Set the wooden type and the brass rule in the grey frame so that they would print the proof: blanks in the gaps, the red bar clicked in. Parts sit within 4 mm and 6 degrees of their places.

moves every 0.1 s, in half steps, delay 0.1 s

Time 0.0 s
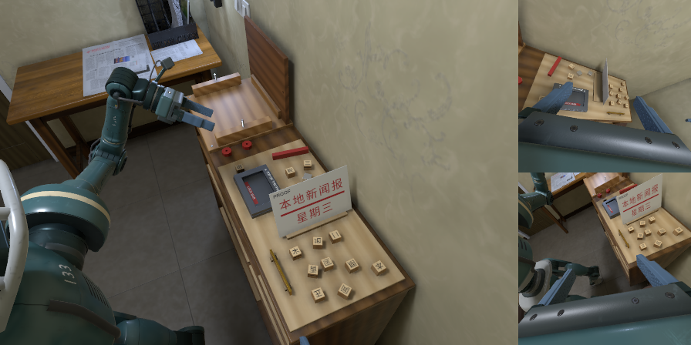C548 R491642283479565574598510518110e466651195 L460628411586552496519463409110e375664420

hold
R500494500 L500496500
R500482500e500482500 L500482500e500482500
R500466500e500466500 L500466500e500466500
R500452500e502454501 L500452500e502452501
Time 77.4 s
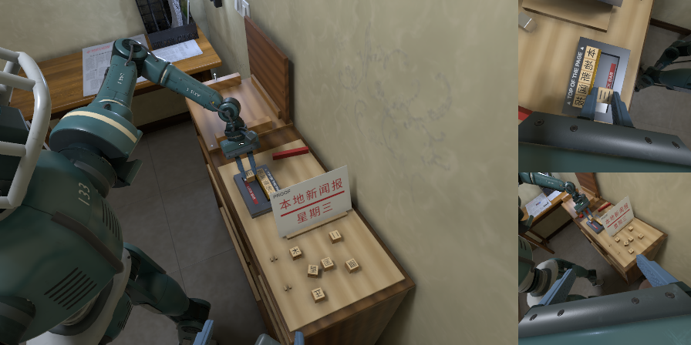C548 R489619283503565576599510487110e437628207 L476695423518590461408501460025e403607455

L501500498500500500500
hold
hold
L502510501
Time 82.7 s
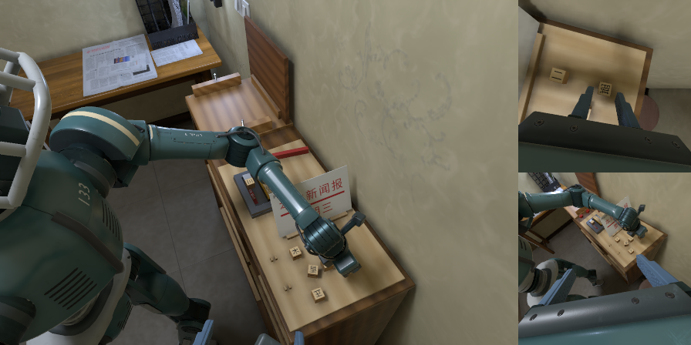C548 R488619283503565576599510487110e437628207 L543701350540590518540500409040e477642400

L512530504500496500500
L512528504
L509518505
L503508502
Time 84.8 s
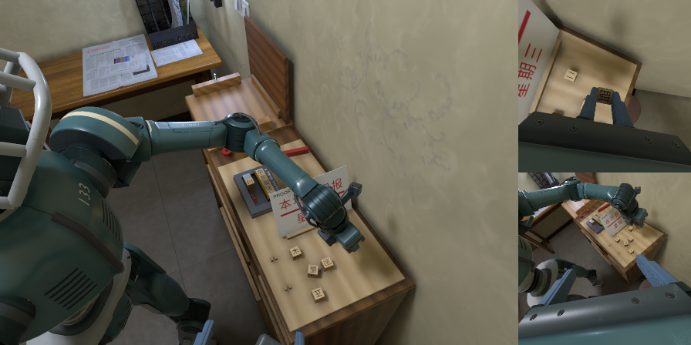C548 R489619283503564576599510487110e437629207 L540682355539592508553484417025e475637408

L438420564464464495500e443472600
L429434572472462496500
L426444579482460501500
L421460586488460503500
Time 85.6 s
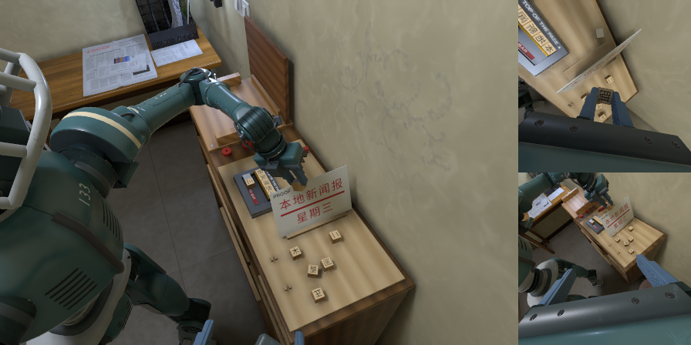C548 R489619283503564576599510487110e438629207 L510660387541591503586462465025e448625444

L413528590494456518500
L414548585494456524500
L419564579499456527500
L429580569509454527500
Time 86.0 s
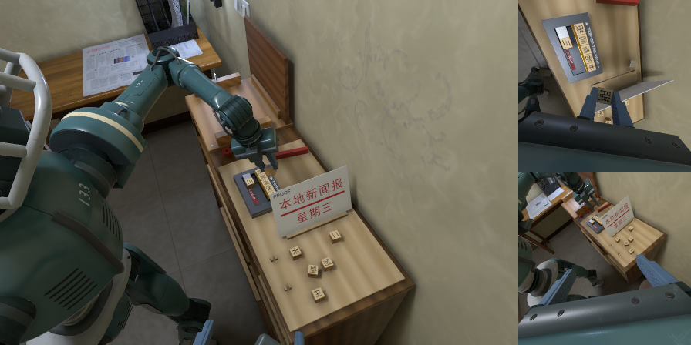C548 R488619283503564576599510487110e438629207 L491667405527596510596473496025e427613453

L439594559521454529500
L455602546530454530500
L468598531532456530500
L481572515528468526500
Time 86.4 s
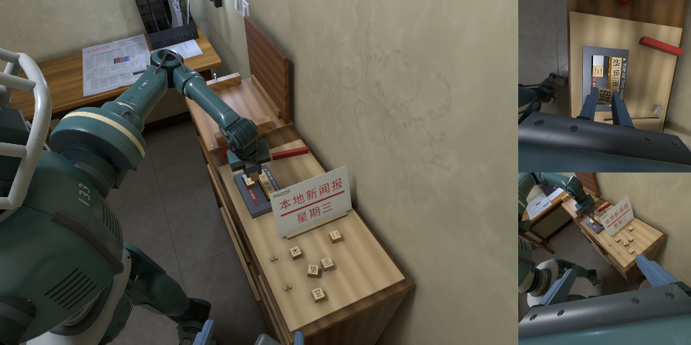C548 R488619283503565576599510487110e438629207 L480687417500596529596492526025e427615453

L488544506521480521500
L495520504511490511500
hold
L500500500
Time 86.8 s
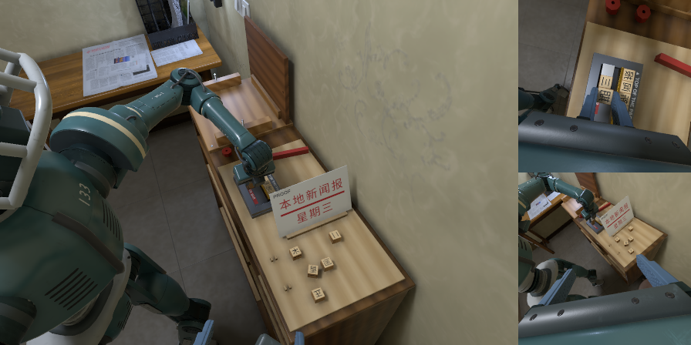C548 R489619283503565576599510487110e438629207 L478695418483590540592500538025e437627449

L501500498500500500500
hold
hold
L501508498e507494498
L501516496e508502496
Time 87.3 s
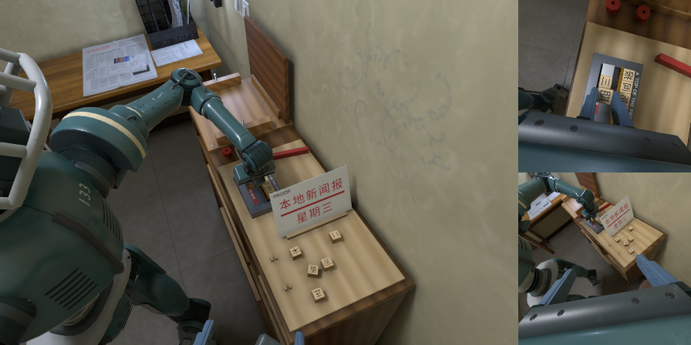C548 R489619283503565576599510487110e438629207 L478695418483590540592500538025e437627449

L502524497
L501530498
L500526500
L499520502
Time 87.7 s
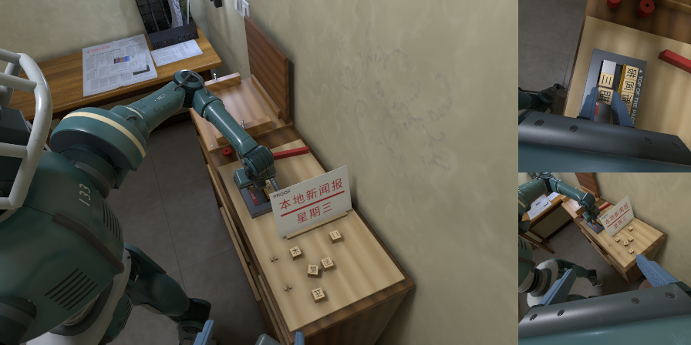C548 R489619283503565576599510487110e438629207 L478700418483590540592500538025e439629448

L498512503
L498508506
L499508504
L499510502
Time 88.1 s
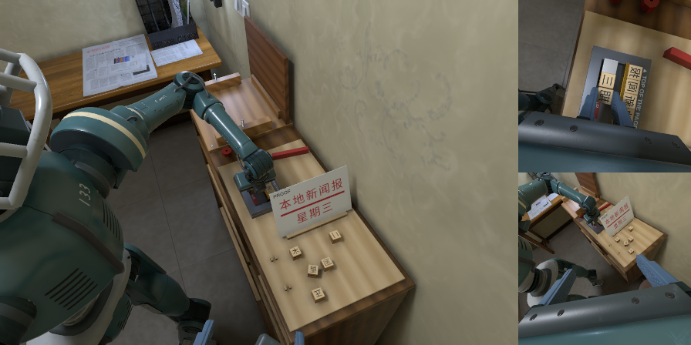C548 R489619283503565576599510487110e438629207 L478703418484590540592500538025e438629448

hold
hold
hold
L500502500500500500510
L500502500500500500505
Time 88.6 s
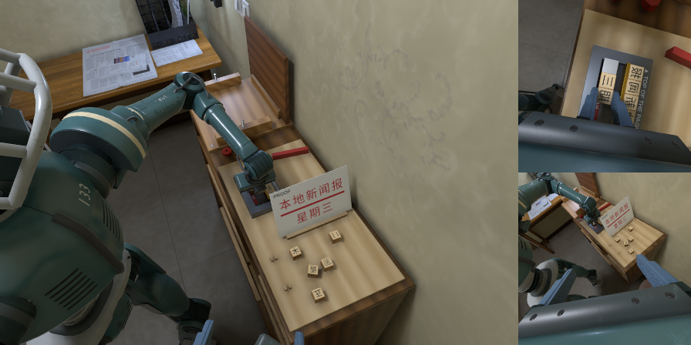C548 R489619283503565576599510487110e438629207 L478704418484590540592500538025e438630448

hold
hold
L500494500
L500486500
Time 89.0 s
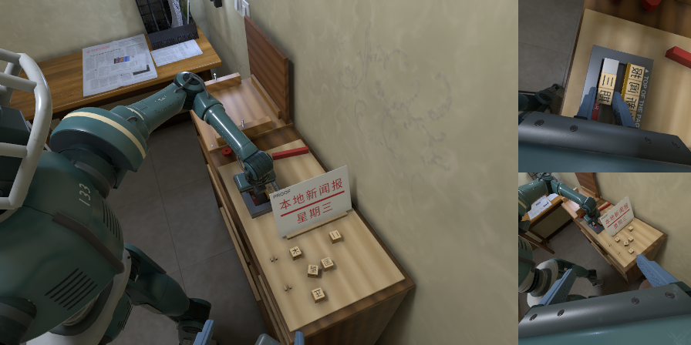C548 R489619283503565576599510487110e438629207 L478705418483590540592500538030e438630448

L500472500
L500454500
L501432498494508495510
L505412496483520487500
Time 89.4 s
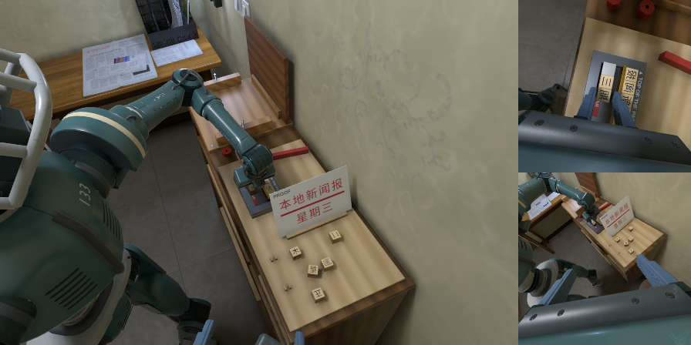C548 R489619283503565576599510487110e438629207 L478697418484590540593500538030e438628448

L514400485472538481500
L523394467466554479500
L536404444469566478500
L546420421474570478500
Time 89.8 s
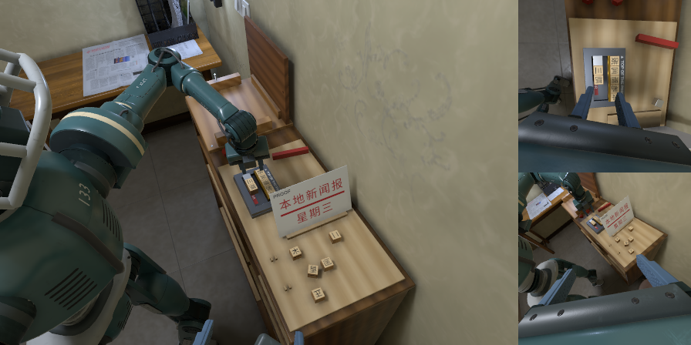C548 R488619283503565576599510487110e438629207 L481676413507597522599491509040e426614454

L555442403485570481500
L559462394497570485500
L562482391505568484500
L561496388509566482500e599558453
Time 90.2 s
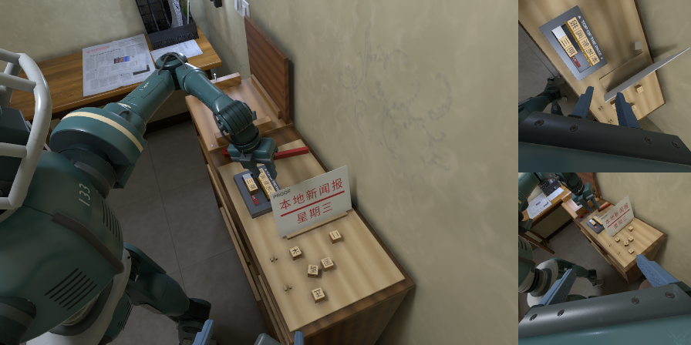C548 R488619283503565576599510487110e438629207 L493665393526596505589478460040e432617452

L558510388512564481500e595556442
L557522390512564481500e583552438
L553540395513564487500e572550437
L549554401516564492500
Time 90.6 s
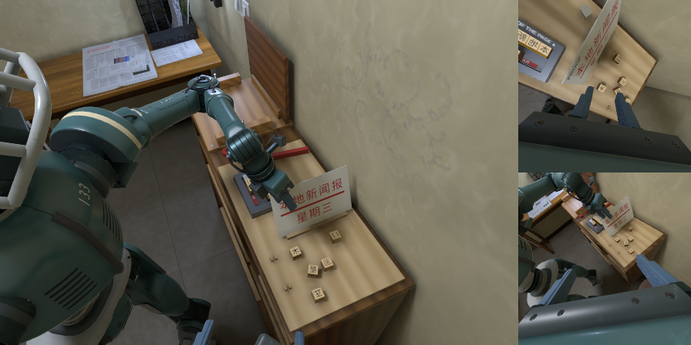C548 R489619283503565576599510487110e438628207 L505668370539592497558474423040e452629440

L543570412520564497500
L537586423523562500500
L530596442526560500500
L521602460524560496500
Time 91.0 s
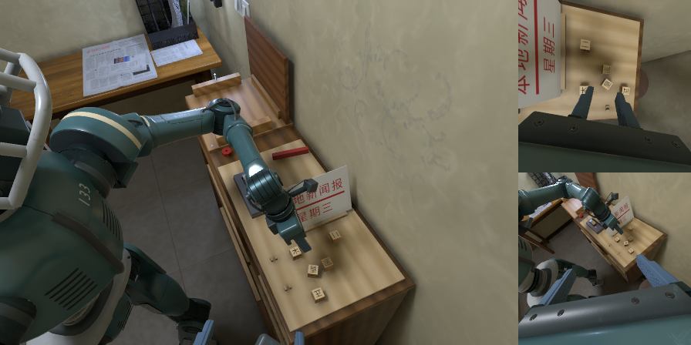C548 R489619283503565576599510487110e438629207 L514683352538592494516487402040e464638426

L512588479518550493500
L503564492512536494500
L500536500506520495500
L500516500
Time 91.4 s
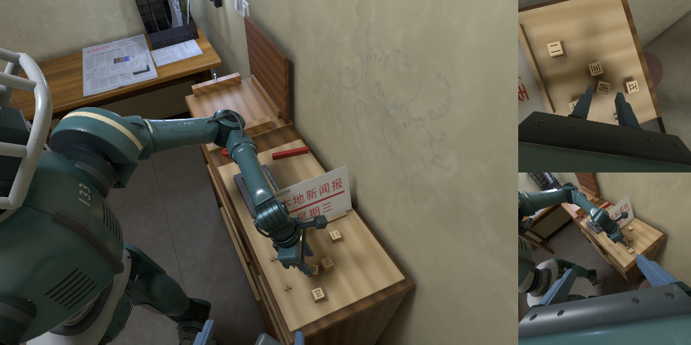C548 R489619283503565576599510487110e438629207 L516699348539592493484499401040e466644420

hold
hold
L499500502500500500500
L500506503
L506514502500502500500
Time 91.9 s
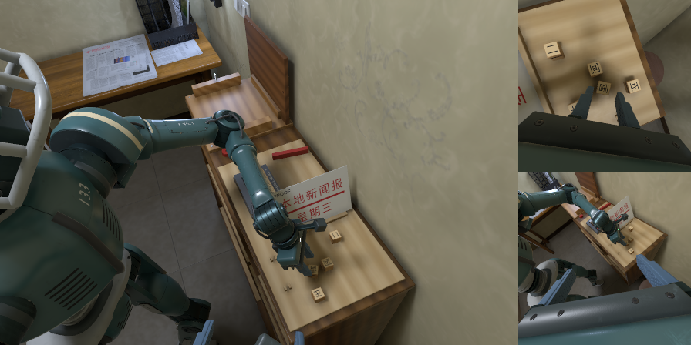C548 R489619283503565576599510487110e438629207 L516700348540591493482500402040e465644421

L509524502
L513530500500502500500
L513528500
L510522497
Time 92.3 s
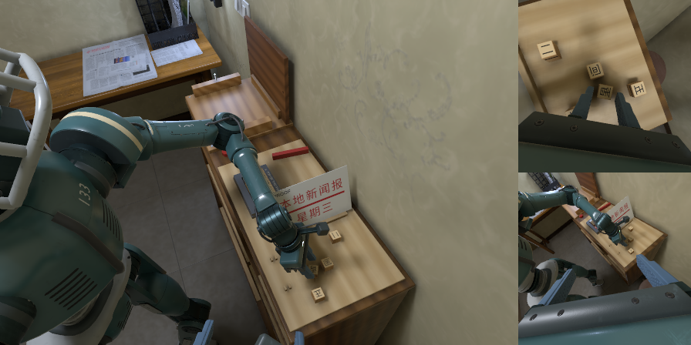C548 R489619283503565576599510487110e438629207 L518705348540591492481500402040e465646420

L506514499
L503506500
hold
hold
L500500500500500500460
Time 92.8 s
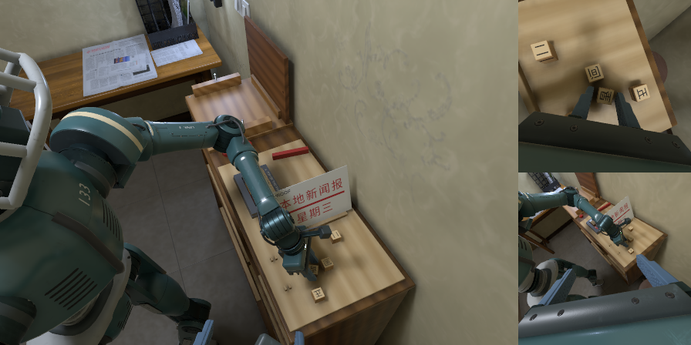C548 R489619283503565576599510487110e438629207 L519707348540591492481500402040e465647419

hold
hold
hold
hold
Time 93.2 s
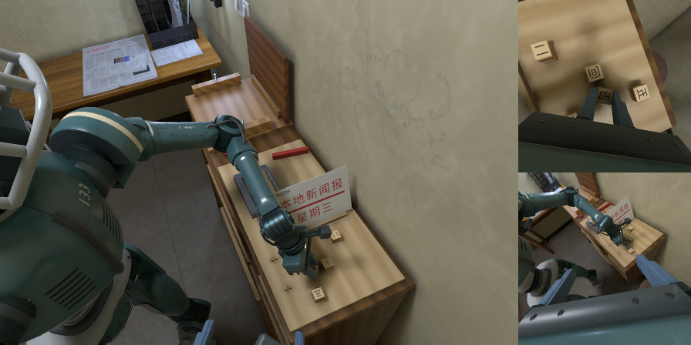C548 R489619283503565576599510487110e438629207 L519707348540591492481500402025e465647419

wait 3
L500490500
L500478500
L500458500e507478508
L499442502500502500500e509468512
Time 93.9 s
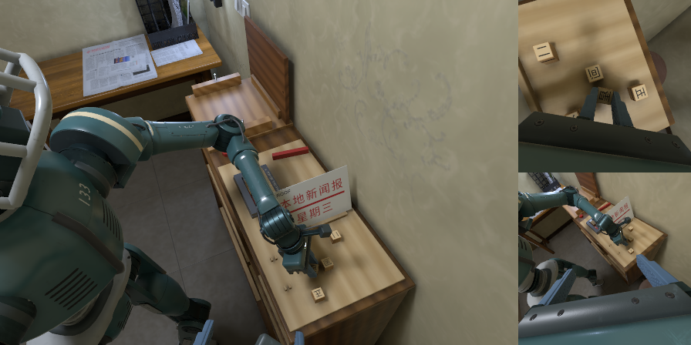C548 R489619283503565576599510487110e438629207 L519705348540591492481500402025e465646419

L497420508500506500500
L492406517502512501500
L483396532506520499500
L473396548510524497500
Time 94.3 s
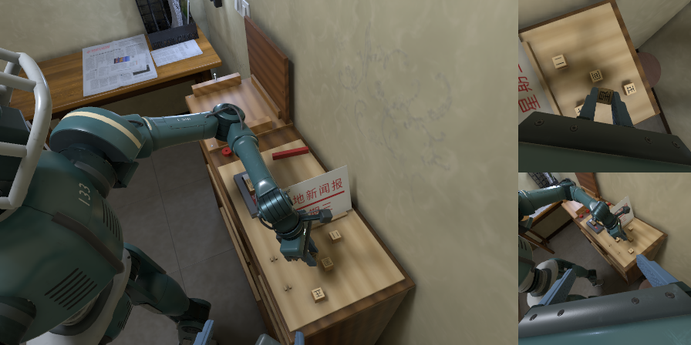C548 R489619283503565576599510487110e438629207 L518690349539591491477500403025e466638423

L465404564515526497500
L460414578521526496500
L453430590524526496500
L447444601526526500500
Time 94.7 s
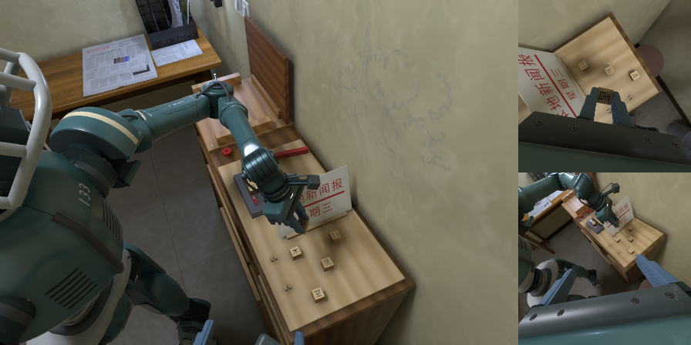C548 R489619283503564576599510487110e438629207 L511669362540591493460510409025e460627434

L442462607525526510500
L439478612524528518500
L437500611521528522500
L436518610518528522500
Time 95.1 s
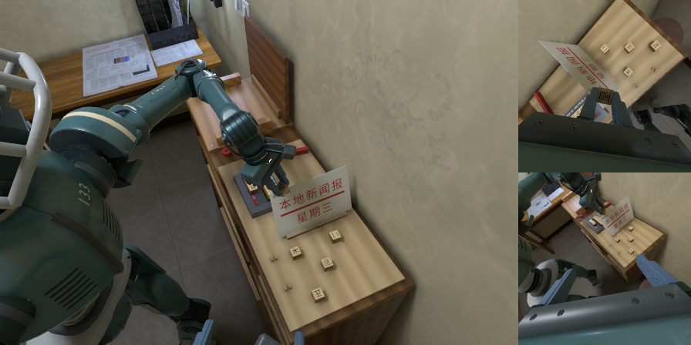C548 R489619283503564576599510487110e437629207 L499660383535594501442523422025e443618447

L440542600513528520500
L446564590505530514500
L456586570490532507500
L464598550475534503500e418468505
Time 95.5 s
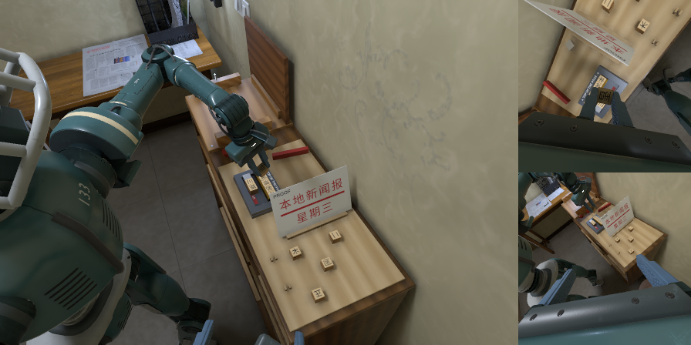C548 R489619283503564576599510487110e437629207 L487668404523597503424520438025e421610455

L476602527463534502500
L486596512460534499500
L493574502464526500500
L497546498472516501500
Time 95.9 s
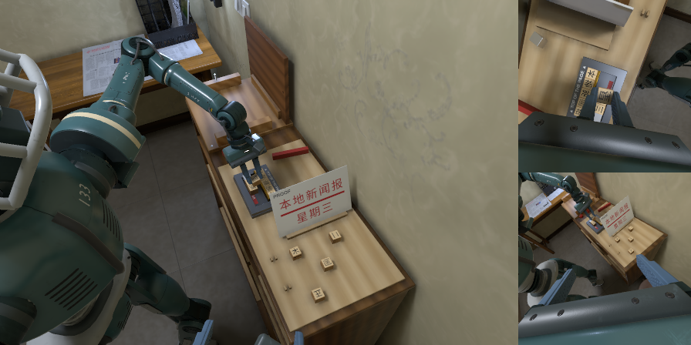C548 R488619283503565576599510487110e438629207 L481689411519595476411506455025e410606455

L498520496484508501500
hold
L501500498
hold
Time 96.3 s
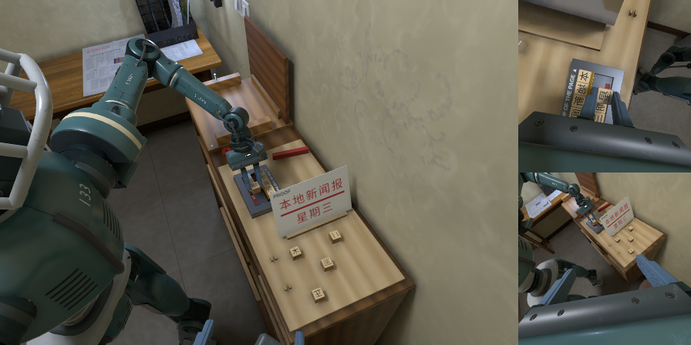C548 R489619283503565576599510487110e438629207 L481695411517591462408501461025e412607455

L501500498
L501508496500502500500
L501518493
L500526497
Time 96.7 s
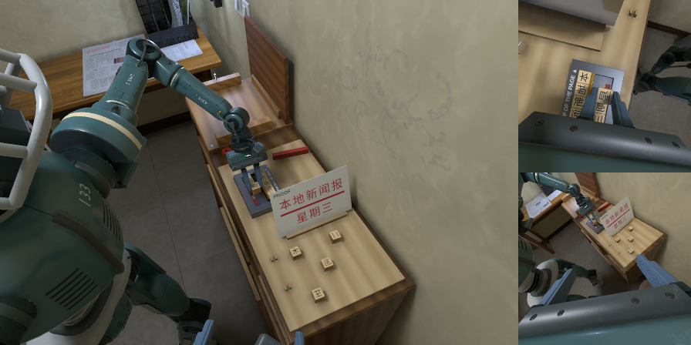C548 R488619283503565576599510487110e438629207 L481696411516591462408501462025e412607455

L500530500
L500526500
L499520502
L499512504
